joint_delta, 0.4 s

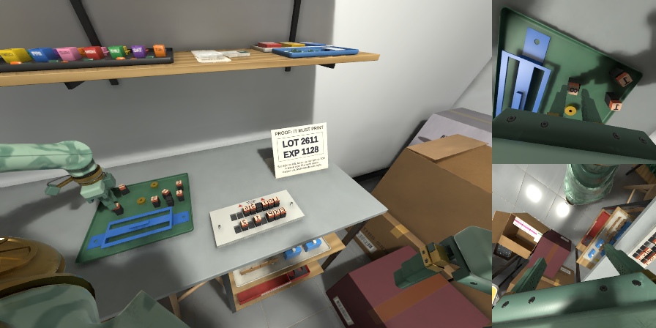R joints 109 55 -80 138 -114 121 -137, 328 -199 1057, -1 0 -100, 0 100 0, 110. L joints 50 106 -75 98 117 -66 -27, 274 620 864, 0 1 -100, 57 82 1, 26. Torso joints 298. Base. Head 26 40. Camera 158 37 1343, 69 33 -64, 43 -90 0

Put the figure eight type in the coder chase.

L494484488489487522495500 B500500500 E499500
